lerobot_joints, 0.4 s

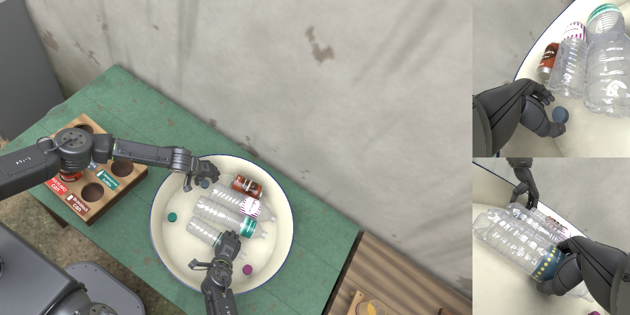R joints 36 81 -73 118 -3 -26 93, 470 -308 27, 29 18 -94, 95 7 31, 44, tips 13 10 104, 18 67 105, 4 67 105, -11 67 102, -24 67 92. L joints 74 -4 -93 51 62 -44 27, 612 -135 38, 0 0 -100, -78 62 0, 45, tips 12 -11 105, 18 -68 106, 4 -68 105, -10 -68 102, -24 -70 92. Torso joints 665. Base. Camera 141 -340 1119, 50 14 -86, 54 -82 18
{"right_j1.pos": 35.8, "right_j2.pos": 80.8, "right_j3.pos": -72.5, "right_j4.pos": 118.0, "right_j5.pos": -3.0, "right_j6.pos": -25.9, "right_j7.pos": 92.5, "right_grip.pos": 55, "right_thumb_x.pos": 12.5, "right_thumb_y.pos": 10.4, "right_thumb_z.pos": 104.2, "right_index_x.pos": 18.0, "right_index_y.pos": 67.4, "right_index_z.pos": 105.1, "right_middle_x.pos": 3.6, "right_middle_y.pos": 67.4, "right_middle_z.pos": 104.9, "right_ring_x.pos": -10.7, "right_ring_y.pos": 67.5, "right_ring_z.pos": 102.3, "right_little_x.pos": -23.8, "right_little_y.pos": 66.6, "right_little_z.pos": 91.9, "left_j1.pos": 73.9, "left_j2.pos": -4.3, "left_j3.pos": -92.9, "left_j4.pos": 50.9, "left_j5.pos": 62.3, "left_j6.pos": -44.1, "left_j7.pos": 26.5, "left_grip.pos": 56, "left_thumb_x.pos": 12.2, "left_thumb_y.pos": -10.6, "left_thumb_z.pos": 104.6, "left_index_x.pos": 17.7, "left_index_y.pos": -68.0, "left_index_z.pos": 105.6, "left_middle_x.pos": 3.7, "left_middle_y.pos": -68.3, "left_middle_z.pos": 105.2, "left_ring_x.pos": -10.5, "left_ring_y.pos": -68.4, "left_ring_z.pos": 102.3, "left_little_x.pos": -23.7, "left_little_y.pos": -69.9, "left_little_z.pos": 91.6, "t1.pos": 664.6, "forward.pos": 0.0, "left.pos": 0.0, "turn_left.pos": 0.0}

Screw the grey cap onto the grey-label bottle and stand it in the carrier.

{"right_j1.pos": 35.8, "right_j2.pos": 80.8, "right_j3.pos": -72.5, "right_j4.pos": 118.1, "right_j5.pos": -3.0, "right_j6.pos": -25.9, "right_j7.pos": 92.5, "right_grip.pos": 37, "right_thumb_x.pos": 11.8, "right_thumb_y.pos": 37.6, "right_thumb_z.pos": 97.8, "right_index_x.pos": 17.9, "right_index_y.pos": 52.9, "right_index_z.pos": 102.5, "right_middle_x.pos": 3.3, "right_middle_y.pos": 60.2, "right_middle_z.pos": 103.6, "right_ring_x.pos": -10.3, "right_ring_y.pos": 63.7, "right_ring_z.pos": 101.5, "right_little_x.pos": -23.7, "right_little_y.pos": 63.7, "right_little_z.pos": 92.2, "left_j1.pos": 71.7, "left_j2.pos": -5.5, "left_j3.pos": -92.9, "left_j4.pos": 47.5, "left_j5.pos": 62.3, "left_j6.pos": -42.0, "left_j7.pos": 24.1, "left_grip.pos": 55, "left_thumb_x.pos": 12.1, "left_thumb_y.pos": -10.9, "left_thumb_z.pos": 104.5, "left_index_x.pos": 17.7, "left_index_y.pos": -68.5, "left_index_z.pos": 105.6, "left_middle_x.pos": 3.7, "left_middle_y.pos": -68.3, "left_middle_z.pos": 105.2, "left_ring_x.pos": -10.4, "left_ring_y.pos": -68.6, "left_ring_z.pos": 102.3, "left_little_x.pos": -23.4, "left_little_y.pos": -69.5, "left_little_z.pos": 91.4, "t1.pos": 664.6, "forward.pos": -0.1, "left.pos": -0.1, "turn_left.pos": 0.0}
